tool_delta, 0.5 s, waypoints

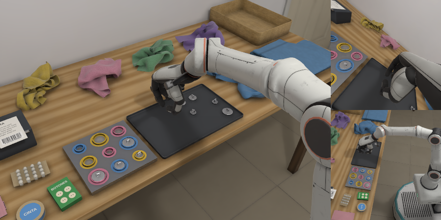R 14 676 794, 0 100 -1, -61 0 79, 2, tips 24 50 155, 25 84 157, 9 61 105, -14 57 94, -31 56 84. Camera 1529, 1 65 76, 100 -2 0

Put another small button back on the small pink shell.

R298487507500500477499t500500500i500500500m500500500r500500500l500500499
